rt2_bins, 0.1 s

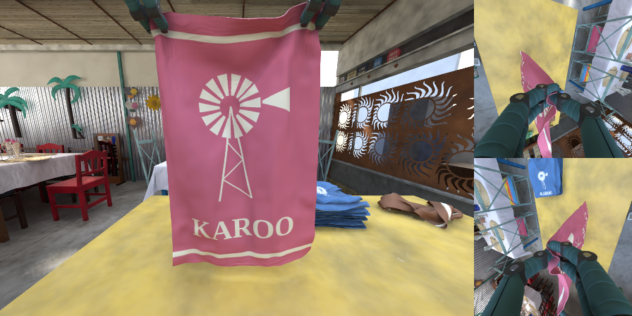R 462 -113 1265, 50 15 -85, -86 3 -50, 0, tips 0 -5 145, 12 2 147, -12 1 147. L 464 121 1258, 49 -13 -86, 87 3 49, 0, tips 0 2 144, 12 2 145, -12 -4 147. Base. Head 0 10. Camera 201 0 1099, 98 0 -17, 0 -100 0

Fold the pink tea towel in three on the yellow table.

0 128 128 128 128 128 128 255 128 128 128 128 128 128 128 128 128 128 128 128 128 128 128 255 128 128 128 128 128 128 128 128 128 128 142 128 128 128
